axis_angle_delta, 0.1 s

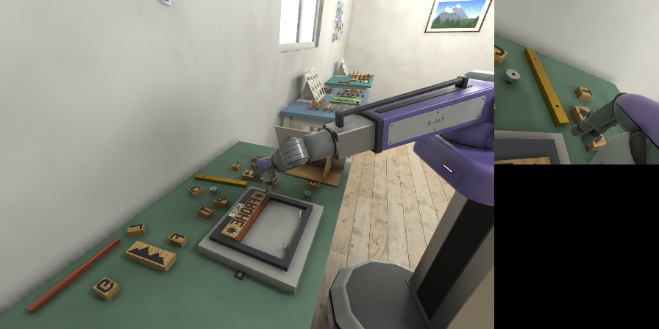R 662 59 87, 10 -13 -99, 52 -84 16, 67, tips 15 7 122, 24 89 123, 7 89 123, -8 31 78, -18 32 70. Base. Camera 609 737 536, 13 -87 -48, -99 -15 -1

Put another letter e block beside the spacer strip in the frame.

position: -1.6 -6.1 -0.1; rotation: 0.15 0.09 -0.98 22.3; gripper: 6.8; thumb: 0.0 0.0 0.0; index: 0.0 0.0 0.0; middle: 0.0 -0.1 0.0; ring: 0.0 0.0 -0.1; little: 0.1 -0.1 0.0
base: 0.0 0.0 0.0
